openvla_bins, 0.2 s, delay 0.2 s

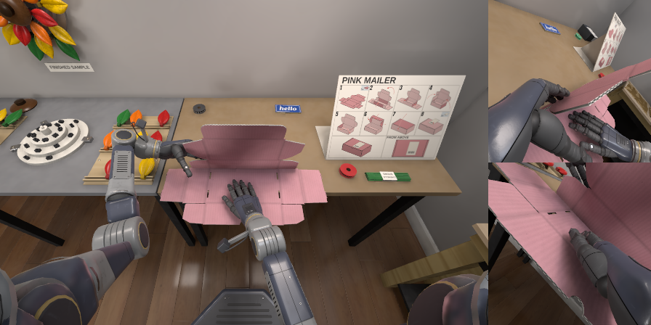R -12 173 719, -8 38 92, -32 -88 34, 30, tips 56 104 74, 27 143 97, 4 155 100, -18 145 98, -40 125 83. L -135 2 670, 77 62 -12, -53 54 -65, 96, tips 15 12 123, 21 -104 125, 4 -106 126, -12 -106 121, -28 -104 102. Base. Head 0 52. Camera 1433, 0 -61 -79

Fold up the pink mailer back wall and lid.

128 128 128 128 128 128 40 128 128 128 128 128 128 128 127 129 129 128 128 128 128 128 126 136 128 143 133 133 255 128 128 128 128 128 128 128 128 128 128 128 128 128 128 128 128 128 128 128 128
